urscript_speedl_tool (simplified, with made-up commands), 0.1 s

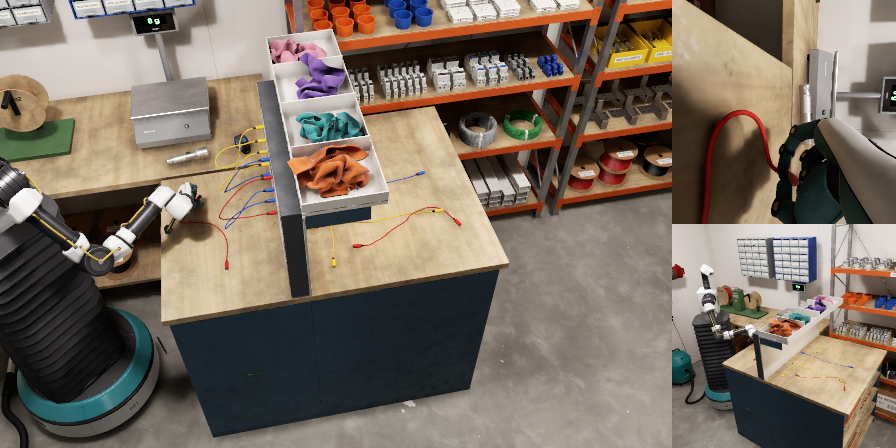R -552 1662 1667, 49 69 53, -69 -6 72, 0, tips 16 35 106, 23 56 107, 7 45 62, -10 44 55, -22 42 50. Base. Camera 1691, -2 73 68, 100 3 0

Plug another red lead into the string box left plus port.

speedl(in_tool([0.027, 0.010, 0.057, -0.08, -0.01, -0.05]), a=5)
rq_move(255)
set_thumb([0.015, 0.011, -0.013])
set_index([0.006, -0.015, -0.009])
set_middle([0.000, 0.000, 0.000])
set_ring([0.000, 0.000, 0.000])
set_little([0.000, 0.000, 0.000])
set_base([0.000, 0.000, 0.00])
